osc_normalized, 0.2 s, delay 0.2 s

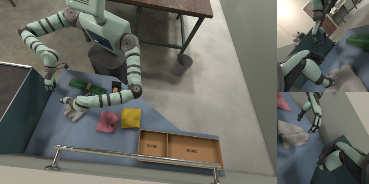R 583 -54 108, 22 -3 -98, 90 39 19, 11, tips 12 28 104, 18 51 105, 3 51 105. L 604 97 96, 5 -22 -97, -22 95 -22, 61, tips 13 -2 105, 18 -76 106, 3 -76 106. Base. Camera 674 526 875, -43 -13 -90, -49 86 11

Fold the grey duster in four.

[0.026, 0.053, 0.003, -0.025, -0.010, 0.030, 0.64, 0.000, 0.000, 0.000, 0.000, 0.000, 0.000, 0.000, 0.006, 0.000, -0.109, 0.103, 0.053, 0.031, 0.021, 0.204, -0.62, 0.000, 0.006, 0.000, 0.000, -0.006, 0.000, -0.001, -0.006, 0.000, 0.000, 0.000, 0.000]
